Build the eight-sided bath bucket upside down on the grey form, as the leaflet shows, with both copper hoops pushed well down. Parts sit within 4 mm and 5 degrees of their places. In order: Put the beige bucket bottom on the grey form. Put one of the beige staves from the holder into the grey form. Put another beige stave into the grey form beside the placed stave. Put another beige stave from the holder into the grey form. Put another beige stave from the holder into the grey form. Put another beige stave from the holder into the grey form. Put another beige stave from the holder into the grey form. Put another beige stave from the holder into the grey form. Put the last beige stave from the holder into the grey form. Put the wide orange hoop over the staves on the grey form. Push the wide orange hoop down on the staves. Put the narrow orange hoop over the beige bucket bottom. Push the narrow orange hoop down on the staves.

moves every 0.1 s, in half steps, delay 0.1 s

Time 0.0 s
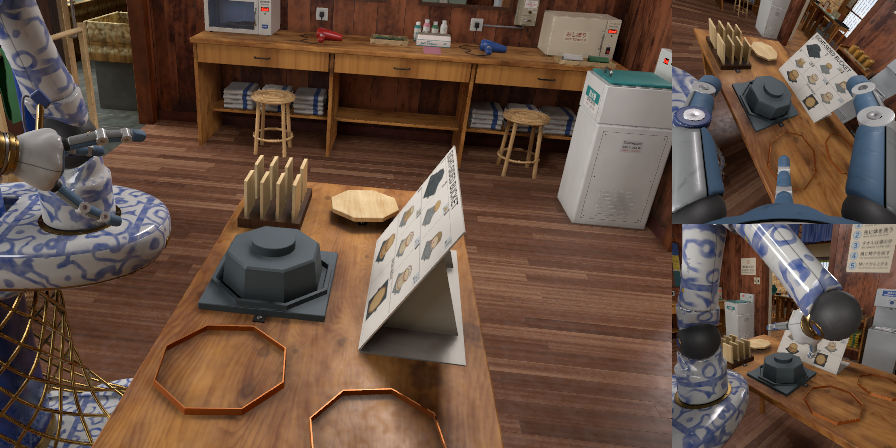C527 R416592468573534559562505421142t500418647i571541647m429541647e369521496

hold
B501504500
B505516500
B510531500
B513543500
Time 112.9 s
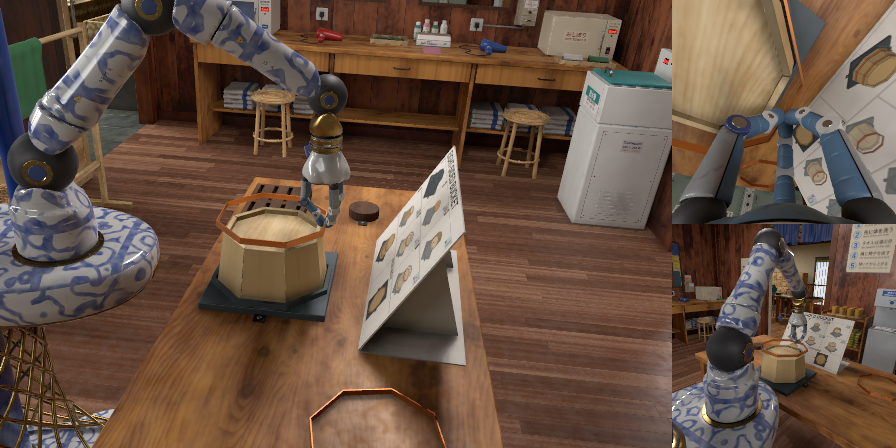C527 R502634512505600499599495487000t500493646i506504645m496505645e426533504

R493508501498502483500
R492506500498500483500
R492506500499500484500
R494504500499500487500
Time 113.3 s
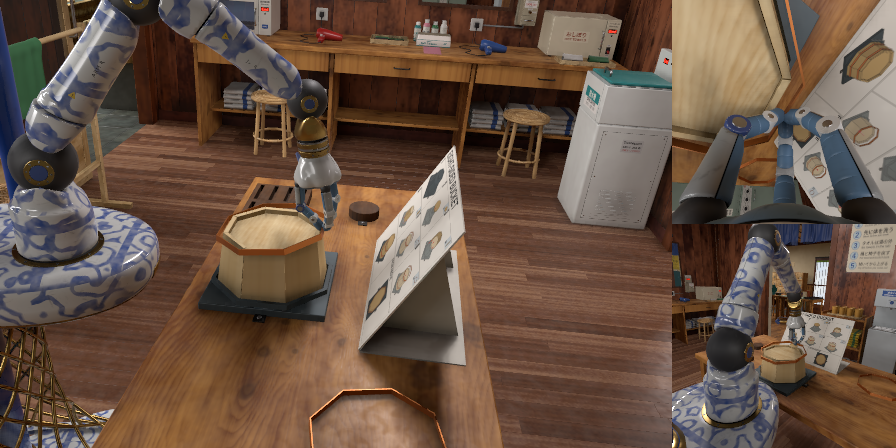C527 R501636512518598497597482486000t500493646i506504645m496505645e421530505

R497502500499500493500
R499500501500500497500
hold
hold
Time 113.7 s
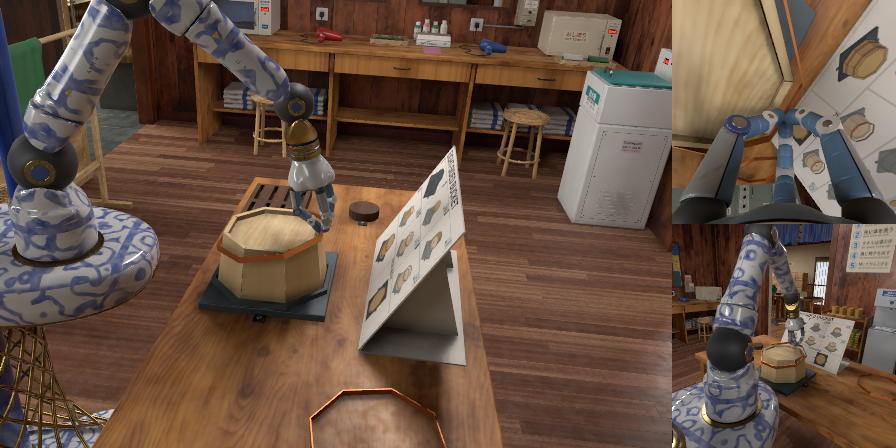C527 R500636512525597497596475486000t500493646i506504645m496505645e418528505

hold
R500500500500500500500t500517490i480488485m520487484
Rt500499500i499500500m501500500
Ri501500500m499500500
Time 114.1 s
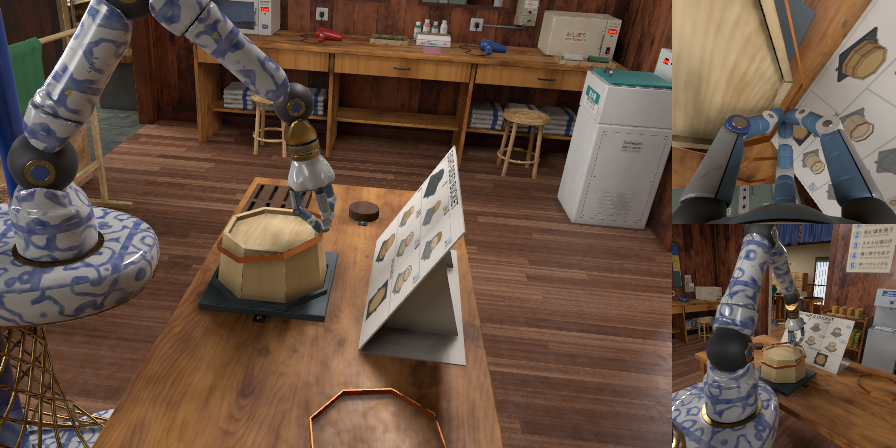C527 R500636512525597497596475486000t500492646i506504645m496505645e418528505

Rt500499500i501501500m499501500
Rt500499499i501501499m499501499
Rt500499499i501501499m498501499
Rt500497499i502501500m497502500
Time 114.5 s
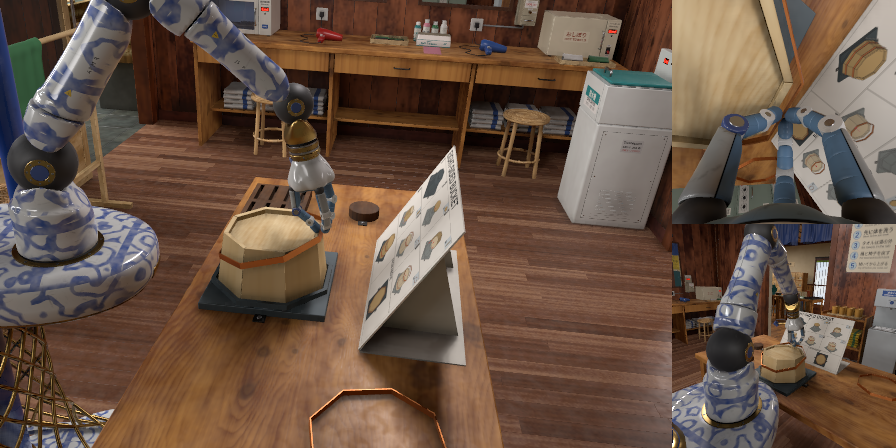C527 R500636512525597497596475486004t500489647i508506646m494506646e418528505

Rm496502500
Ri503501501m496501501
Rm497500501
R500496497500498500500t500494501i507503501m493502501
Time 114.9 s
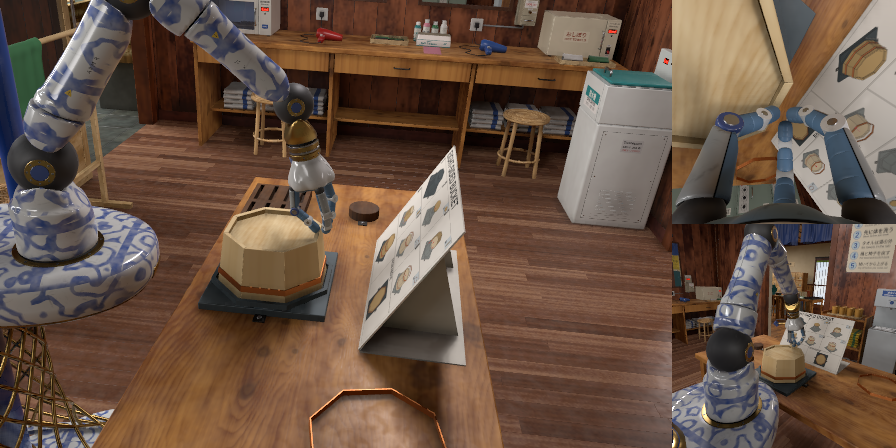C527 R500636512525597497596475486010t500486646i510507646m490508646e418528505

R497488494499494499500t500489501i511506501m489505501
R492482485502478496500t500486500i513508500m487507500
R487482474502454493500i510506500m490506500
R481486461505430490500t500494500
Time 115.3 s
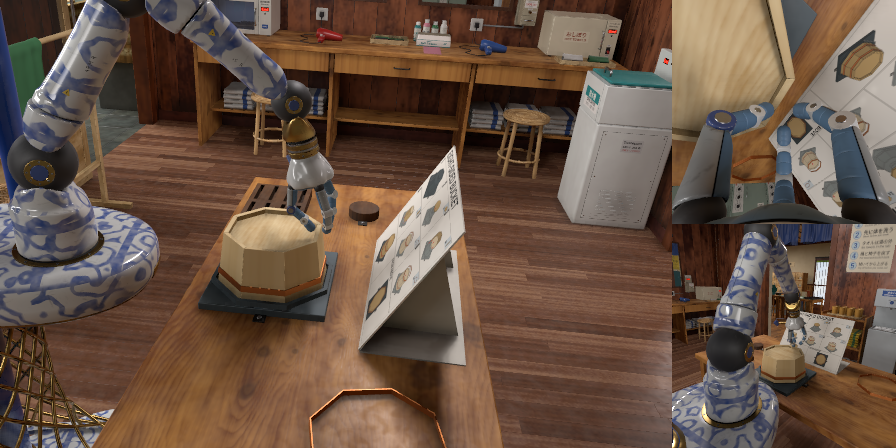C527 R500634511526596499596474493031t500476647i520512646m480511647e416527503

R477492454505416487500
R475494449505408487500
R475496449505406487500
R477498448509404489500
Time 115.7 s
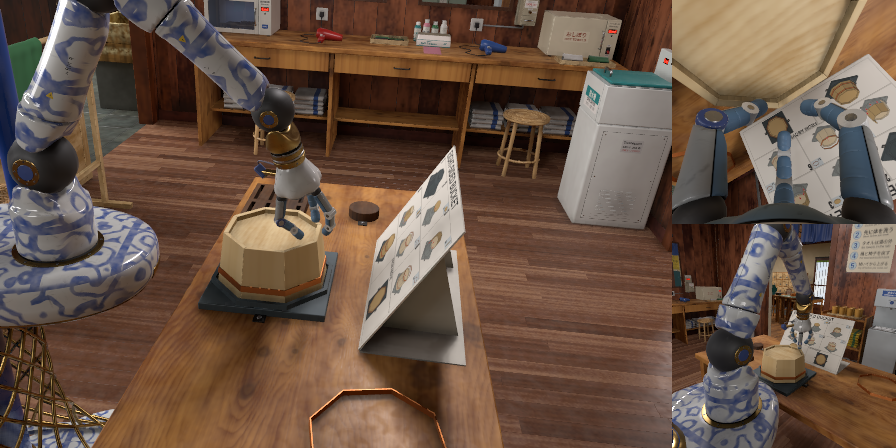C527 R495632502529594518583466545044t500470647i526515646m474515647e411524488

R478496447512406492500
R480496448513406494500
R480498448514406495500
R480502451514410498500
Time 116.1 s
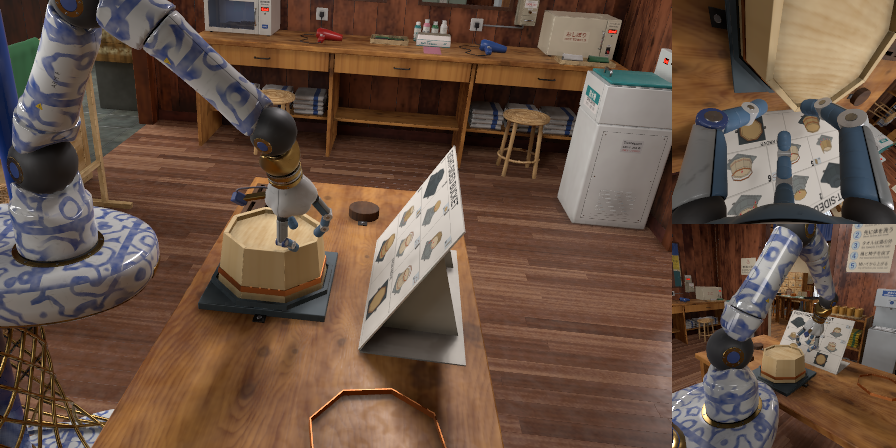C527 R490631493515590541534456583044t500470647i526515646m474515647e413528471

R482510454513418499500
R486532467510436499500
R492558483504462499500
R496578493501484499500
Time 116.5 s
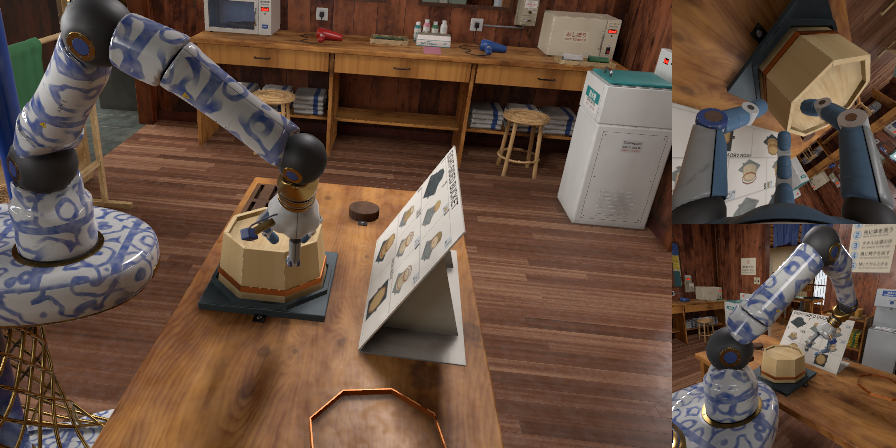C527 R485634484489585551482448583044t500470647i526515646m474515647e422539458

R497586497
R500576500
R500552500
R500528500
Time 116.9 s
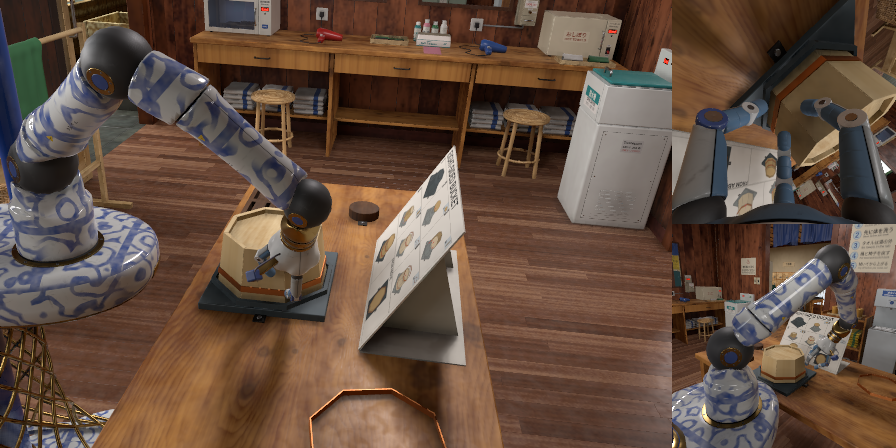C527 R484650483486585551476447581044t500470647i526515646m474515647e428548454

R501510499
hold
hold
hold
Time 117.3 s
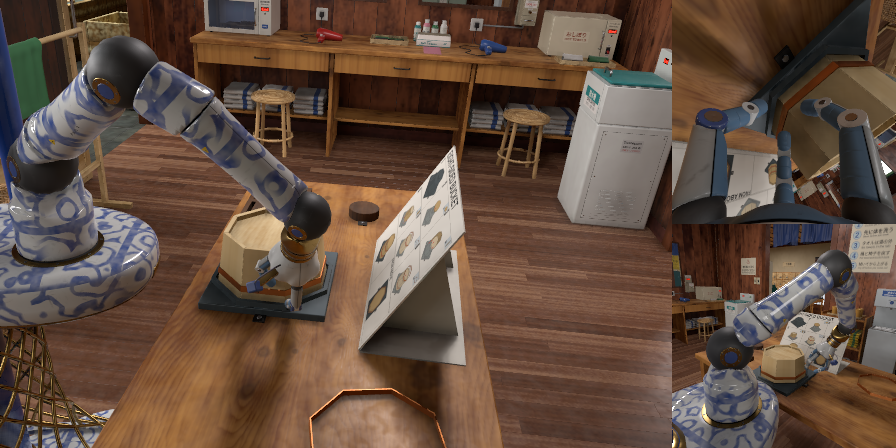C527 R485654483486585551476447582044t500470647i526515646m474515647e430550453

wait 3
R497508508
R495516515499500501500
R495518515
R498516510
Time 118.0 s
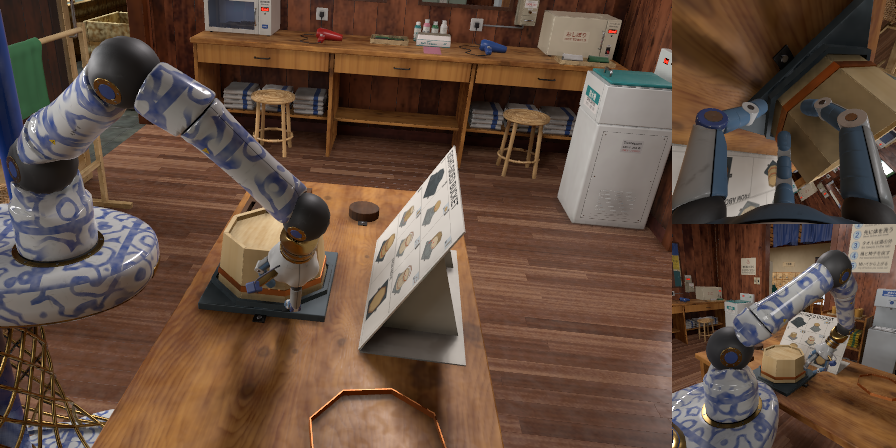C527 R484656484486585551477447582044t500470647i526515646m474515647e430550453

R500514503
R500512497
R502506490
R505502485
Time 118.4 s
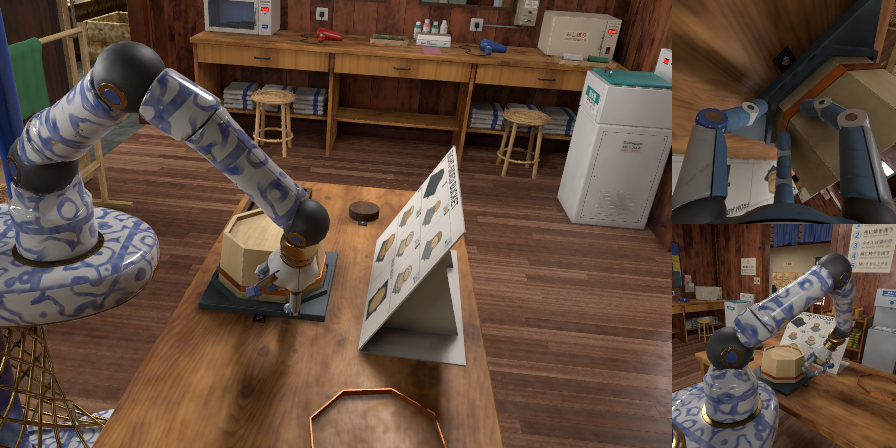C527 R484659485485585550477448582044t500470647i526515646m474515647e432552453

R505508485
R502514490
R500520500
R498520507
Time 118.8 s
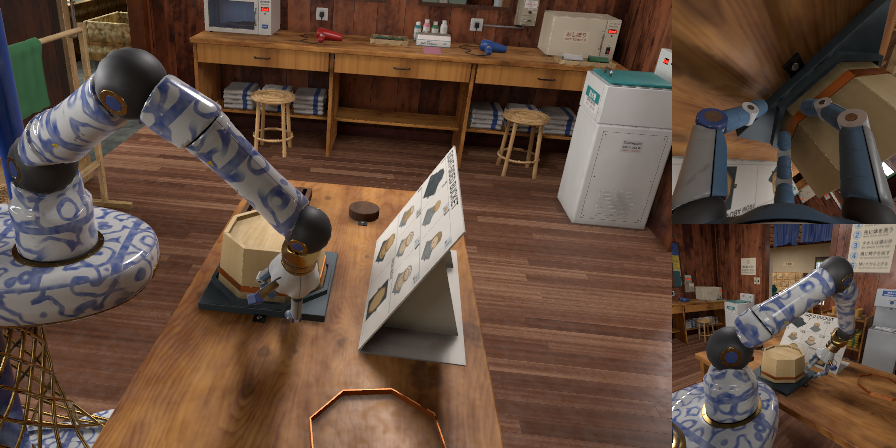C527 R485661482485585550477447582044t500470647i526515646m474515647e432554452

R495514515
R495504518
R495492515
R495486513
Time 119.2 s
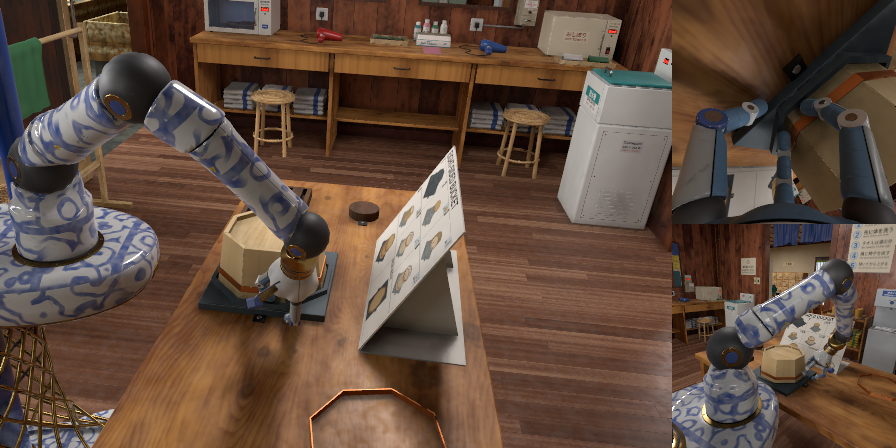C527 R484664485486585550477448582043t500470647i526515646m474514647e433554452

R497482511
R498482507i500504501
R502488496m500506501
R504494483i500506501
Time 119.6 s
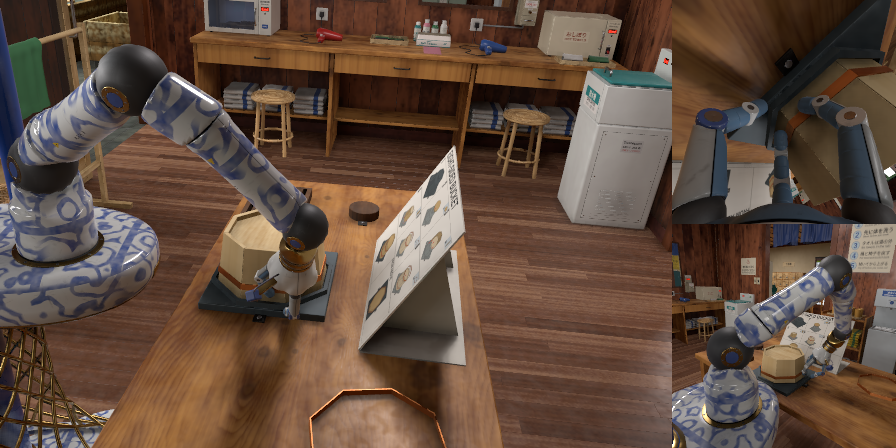C527 R484661486486585550477448582042t500470647i527511646m473510646e432552453

R507490475i499506500m501507500
R507482475i500502500m500503500
R506470483i500499500m500499500
R503466492i500498500
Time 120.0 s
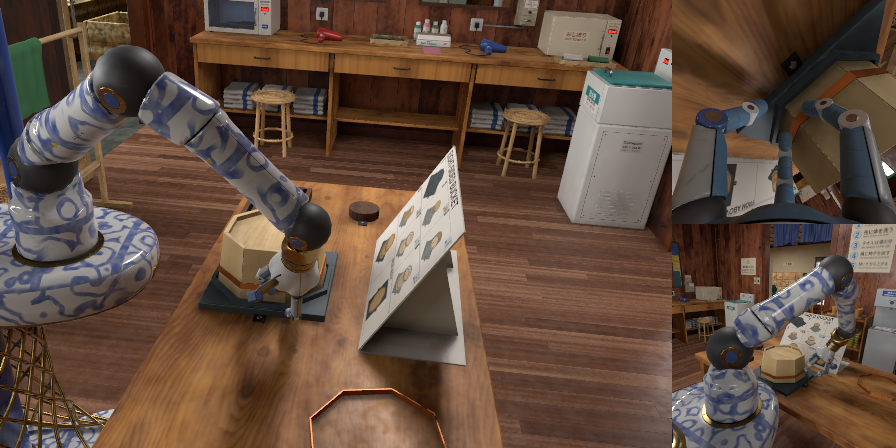C527 R485659482486585550477448582046t500470647i526517647m474517647e431552452

R500476497
hold
hold
hold
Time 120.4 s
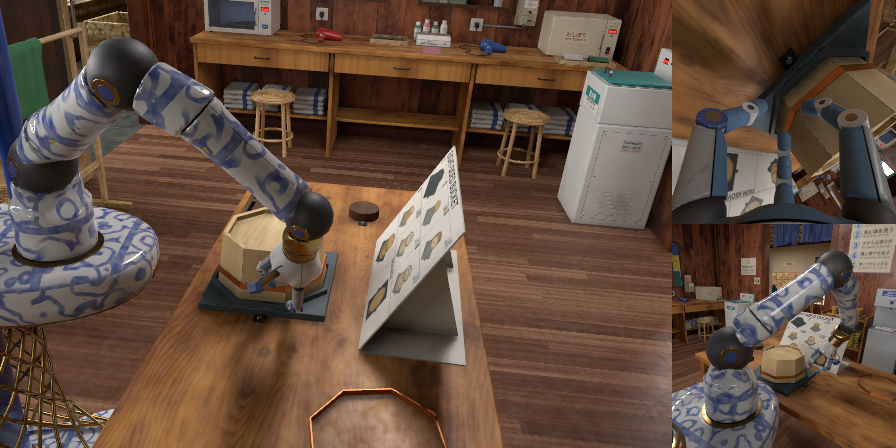C527 R485654481486585550477448582045t500470647i526515647m474515647e430550453

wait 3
R503494489
R507490475
R520488454494502500500
R535490438487504498500t500503500i498498500m503498500
